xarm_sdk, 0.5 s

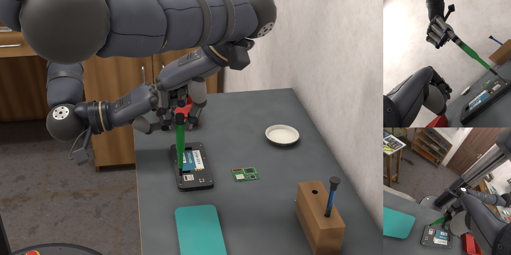R 437 -164 1024, -3 0 -100, -100 0 3, 2, tips 15 34 124, 16 57 125, 6 45 63, -10 43 56, -22 42 51. L 429 -50 955, 84 25 -49, -51 3 -86, 0, tips 21 -44 80, 18 -48 125, 6 -43 74, -10 -40 67, -22 -39 60. Base. Camera 509 -868 1489, -6 83 -56, 100 7 -1
right.set_servo_cartesian([437.3, -163.6, 1023.9, 178.1, -0.2, -90.3])
right.set_gripper_position(22)
right.move_thumb(15.2, 33.6, 124.0)
right.move_index(15.9, 57.4, 125.4)
right.move_middle(6.4, 44.8, 63.0)
right.move_ring(-10.3, 43.3, 56.1)
right.move_little(-22.1, 41.6, 50.6)
left.set_servo_cartesian([428.9, -49.8, 954.8, -119.7, 8.6, -78.5])
left.set_gripper_position(0)
left.move_thumb(20.9, -44.3, 80.4)
left.move_index(17.6, -47.9, 124.6)
left.move_middle(6.0, -43.4, 74.3)
left.move_ring(-10.1, -39.8, 66.6)
left.move_little(-22.3, -38.7, 59.9)
base.move(0.0, 0.0, 0.0)

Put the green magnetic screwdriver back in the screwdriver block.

right.set_servo_cartesian([436.8, -161.5, 1026.7, 178.6, -0.8, -133.6])
right.set_gripper_position(0)
right.move_thumb(18.1, 61.6, 112.1)
right.move_index(21.9, 29.3, 111.3)
right.move_middle(6.3, 44.3, 63.7)
right.move_ring(-10.6, 42.7, 55.8)
right.move_little(-21.7, 41.6, 50.5)
left.set_servo_cartesian([428.6, -49.7, 954.9, -119.7, 8.6, -78.5])
left.move_thumb(21.0, -44.0, 79.8)
left.move_index(17.2, -47.6, 124.3)
left.move_middle(6.0, -43.2, 74.8)
left.move_ring(-10.1, -39.9, 66.5)
left.move_little(-22.1, -38.9, 60.0)
base.move(0.2, 0.0, 0.0)
